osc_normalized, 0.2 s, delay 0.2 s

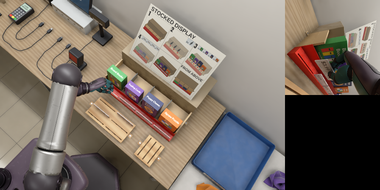R 535 155 124, 22 -66 -72, 96 3 27, 0, tips 15 39 124, 23 53 125, 6 54 125, -10 42 57, -22 41 52. Base. Camera 229 -215 1322, 31 17 -94, 61 -79 7

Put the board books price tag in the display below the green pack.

[0.008, 0.009, -0.091, -0.003, 0.003, 0.004, 1.00, 0.000, 0.000, 0.000, 0.000, 0.000, 0.000, 0.000, 0.000, 0.000, 0.000, 0.000, 0.000, 0.000, 0.000, 0.000, 0.000, 0.000, 0.000]
